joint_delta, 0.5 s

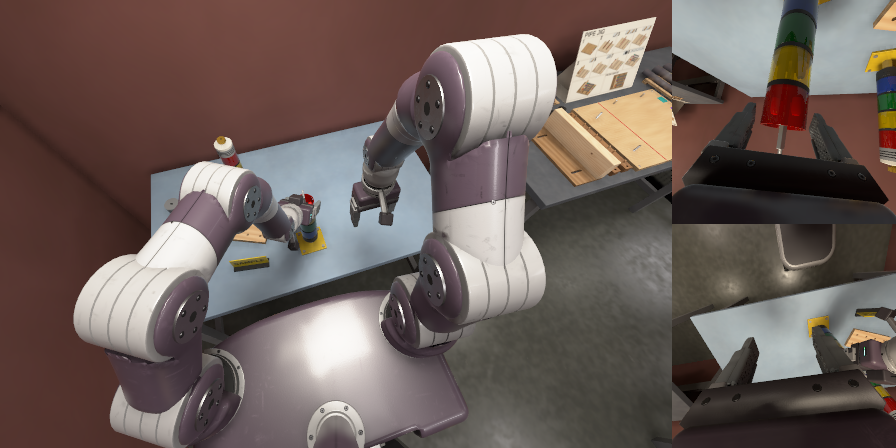R joints 5 0 31 121 0 28 -5, 330 -215 392, 0 0 -100, 0 100 0, 76. L joints -31 32 55 80 1 -36 0, 500 -75 270, 66 -39 -65, 51 86 0, 76. Torso joints 878. Base. Camera 6 -21 997, 47 -15 -87, -30 -95 0

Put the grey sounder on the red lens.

R500502500498500501500500 L515373529636547506488506 B500500500
